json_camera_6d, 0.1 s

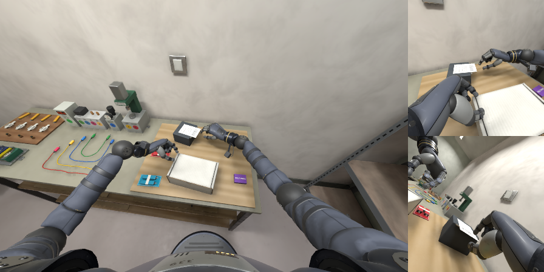R -2 -9 784, -64 13 76, -58 -73 -36, 10, tips 15 29 125, 15 64 126, 6 44 74, -10 40 66, -22 39 59. L -144 92 658, 60 62 50, -26 75 -61, 17, tips 15 -24 124, 15 -70 126, 6 -44 74, -10 -41 66, -21 -39 60. Base. Head 0 49. Camera 684, 0 -66 -75
{"right": {"position": [-0.002, -0.009, 0.784], "rotation": [-0.509, 0.666, -0.545, -0.575, -0.734, -0.361], "gripper": 0.010, "thumb": [0.015, 0.029, 0.125], "index": [0.015, 0.064, 0.126], "middle": [0.006, 0.044, 0.074], "ring": [-0.010, 0.040, 0.066], "little": [-0.022, 0.039, 0.059]}, "left": {"position": [-0.144, 0.092, 0.658], "rotation": [0.755, -0.233, -0.613, -0.264, 0.748, -0.609], "gripper": 0.017, "thumb": [0.015, -0.024, 0.124], "index": [0.015, -0.070, 0.126], "middle": [0.006, -0.044, 0.074], "ring": [-0.010, -0.041, 0.066], "little": [-0.021, -0.039, 0.060]}, "base": [0.000, 0.000, 0.000], "head": [-0.001, 0.851]}

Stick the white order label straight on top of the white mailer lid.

{"right": {"position": [-0.007, -0.006, 0.792], "rotation": [-0.498, 0.714, -0.492, -0.573, -0.697, -0.431], "gripper": 0.010, "thumb": [0.015, 0.029, 0.125], "index": [0.016, 0.065, 0.126], "middle": [0.006, 0.044, 0.074], "ring": [-0.010, 0.041, 0.066], "little": [-0.021, 0.039, 0.060]}, "left": {"position": [-0.144, 0.092, 0.658], "rotation": [0.755, -0.236, -0.612, -0.263, 0.746, -0.611], "gripper": 0.017, "thumb": [0.015, -0.025, 0.124], "index": [0.015, -0.070, 0.126], "middle": [0.006, -0.044, 0.073], "ring": [-0.010, -0.041, 0.066], "little": [-0.021, -0.039, 0.060]}, "base": [0.000, 0.000, 0.000], "head": [0.002, 0.850]}
